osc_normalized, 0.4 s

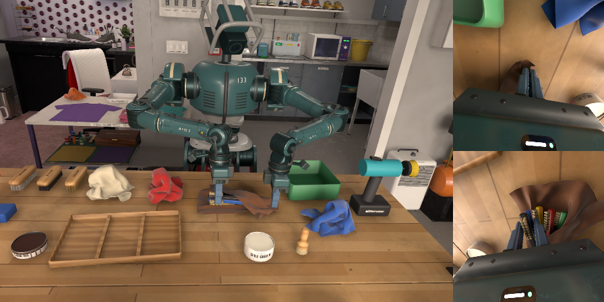R 520 -24 46, 13 0 -99, -99 -9 -12, 22. L 517 160 33, -1 0 -100, 100 0 -1, 3. Base. Camera 1350 -55 604, -90 5 -43, 3 100 6

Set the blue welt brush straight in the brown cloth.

[-0.138, 0.000, 0.004, 0.003, -0.146, -0.170, 0.62, 0.000, 0.000, 0.000, 0.000, 0.000, 0.000, 1.00, 0.000, 0.000, 0.000]
